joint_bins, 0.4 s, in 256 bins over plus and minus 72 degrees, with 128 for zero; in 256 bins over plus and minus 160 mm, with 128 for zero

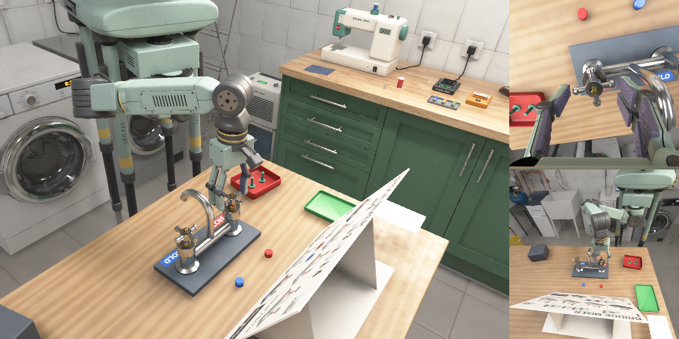R joints 64 112 -75 96 -67 101 30, 702 -95 123, 1 -1 -100, 12 -99 1, 69. Torso joints 602. Base. Camera 1291 -498 681, -65 52 -56, 59 80 6

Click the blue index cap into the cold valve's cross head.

121 134 130 109 130 137 118 67 128 128 128 128
